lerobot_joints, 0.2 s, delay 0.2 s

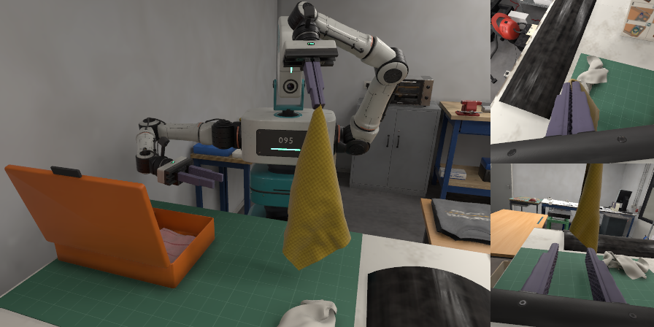R joints 89 99 -96 124 -5 51 -93, 362 -195 213, 24 97 -9, 97 -24 0, 44. L joints 150 14 -93 75 -78 106 73, 465 96 473, 64 20 -74, 30 -96 0, 2. Torso joints 403. Base. Camera 1318 81 629, -92 -18 -34, -18 98 -1
{"right_j1.pos": 89.3, "right_j2.pos": 99.3, "right_j3.pos": -96.1, "right_j4.pos": 123.8, "right_j5.pos": -5.4, "right_j6.pos": 51.1, "right_j7.pos": -93.4, "right_grip.pos": 34, "left_j1.pos": 150.0, "left_j2.pos": 14.1, "left_j3.pos": -93.4, "left_j4.pos": 75.1, "left_j5.pos": -77.8, "left_j6.pos": 106.0, "left_j7.pos": 73.4, "left_grip.pos": 2, "t1.pos": 402.8, "forward.pos": 0.0, "left.pos": 0.0, "turn_left.pos": 0.0}

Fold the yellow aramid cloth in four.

{"right_j1.pos": 89.3, "right_j2.pos": 99.3, "right_j3.pos": -96.1, "right_j4.pos": 123.8, "right_j5.pos": -5.4, "right_j6.pos": 51.1, "right_j7.pos": -93.4, "right_grip.pos": 34, "left_j1.pos": 150.1, "left_j2.pos": 8.3, "left_j3.pos": -97.0, "left_j4.pos": 68.1, "left_j5.pos": -78.5, "left_j6.pos": 110.7, "left_j7.pos": 79.6, "left_grip.pos": 4, "t1.pos": 402.8, "forward.pos": 0.0, "left.pos": -0.1, "turn_left.pos": 0.0}
